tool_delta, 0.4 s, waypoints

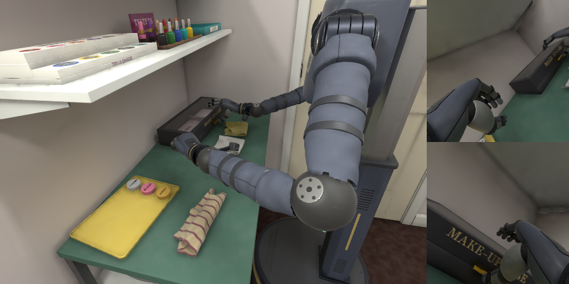R -20 469 1112, -74 60 30, -56 -80 23, 82, tips 15 -2 124, 21 95 126, 4 96 125, -13 96 122, -28 97 106. L -121 429 686, -33 77 55, 40 64 -66, 21, tips 15 -29 124, 21 -64 125, 4 -65 125, -13 -65 122, -28 -66 110. Base. Camera 1021, -3 50 87, 100 6 0

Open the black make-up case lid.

R492496495500498501500t500501500i500500500m500500500r500500500l500500500 L504496504500500500501t500499501i500500500m500499500r500501500l500500500 B504500502
